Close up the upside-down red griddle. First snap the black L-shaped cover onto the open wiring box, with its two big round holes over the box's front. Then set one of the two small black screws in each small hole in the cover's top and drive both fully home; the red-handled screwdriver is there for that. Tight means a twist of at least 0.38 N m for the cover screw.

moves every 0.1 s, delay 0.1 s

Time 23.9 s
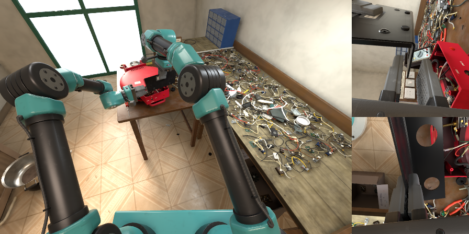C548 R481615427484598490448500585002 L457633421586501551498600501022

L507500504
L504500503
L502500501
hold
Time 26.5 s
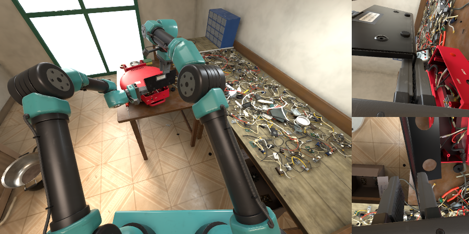C548 R486606429490599494448500586022 L460634424586501551501600495002

R512525504503500495500 L499512500476500485500
R509530502502500496500 L499514499472500483500
R506531502502500497478 L499515499470500482500
R505528501 L499515500470500482500
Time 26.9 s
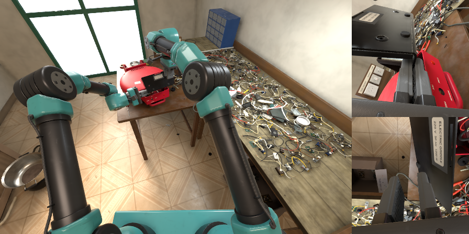C548 R491617430497600497449501586021 L460639423586501551523588459002

R505522501501500498500 L498516500469500482500
R504514501 L498516500469500481500
R501508500 L499515500469500481500
L499515500470500482500
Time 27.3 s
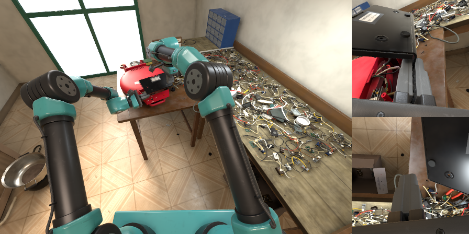C548 R493625431499600499449501586000 L459646423586500550543550425002

R500501500 L498515500472499484500
L497516502476499486500
L497515504483500489500
L496513505491500494500
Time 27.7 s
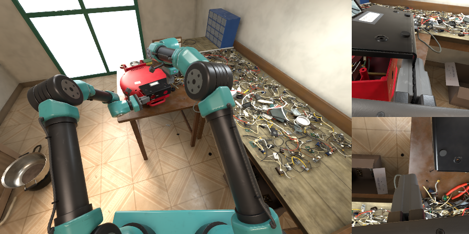C548 R493626431499600499449501586000 L458653424586501551551507414002

L497511505496500497500
L498507504
L499503502500500500500
L500501501
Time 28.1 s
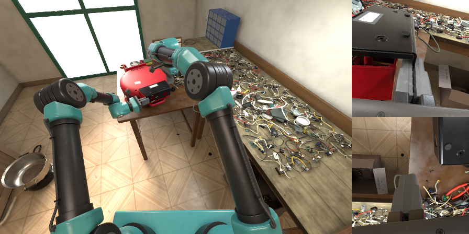C548 R493626431499600499449501586000 L457657426586500551551500414002

hold
L500500500
hold
R497501502501500501500
R493504506503500502500 L500501500
R485509512506500503500 L501503501
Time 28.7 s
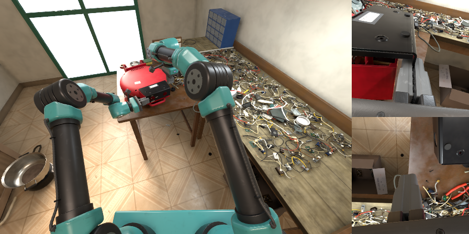C548 R492626431499600500449500586000 L457657426586500551551500414002

R476515520509500505500 L501506501
R470518525511500506500 L501506501
R467520528512500507500 L500505501
R467520527512499507500 L500505500
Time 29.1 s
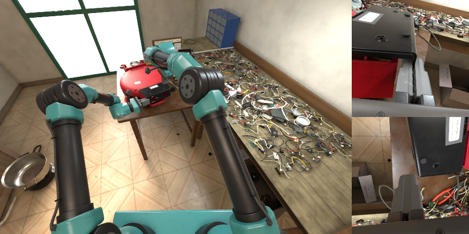C548 R483631439492599511449486585000 L458659426586500551551500414002

R470520525512499507500 L500505500
R476519520510500506500 L500505500499500500500
R484519514506500504500 L500505500
R492518507503500502500 L500505500
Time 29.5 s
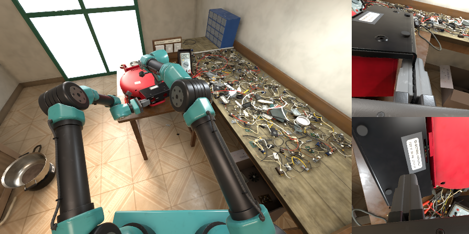C548 R470640449483595527451468581000 L458661426586498551551501414002

R497517503 L500504500
R499515501501500500500
R500513500
R501508500
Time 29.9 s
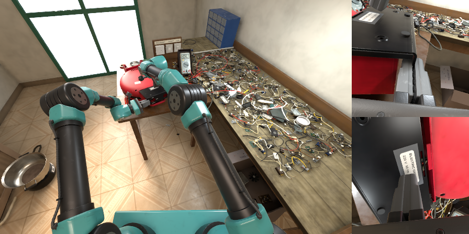C548 R468648451481594530452465580000 L457662426586497551551501414002

R500507500
R500506500
R501505500
R501505500
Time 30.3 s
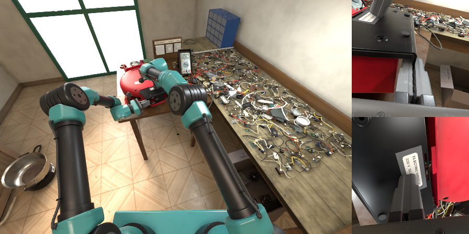C548 R468650451481593530452464580000 L457662426586498551551501414002

hold
hold
hold
hold
L500500501500500500510
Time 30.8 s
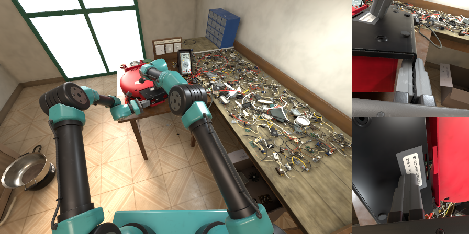C548 R468651451481593530452464580000 L457662426586500551551500414002

L500500501500500500508
hold
hold
hold
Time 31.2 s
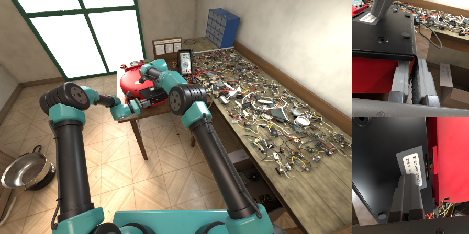C548 R468651451481593530452464580000 L457662426586500551551500414009

L498500499
L496500497
L492499495
L489499494500500499500
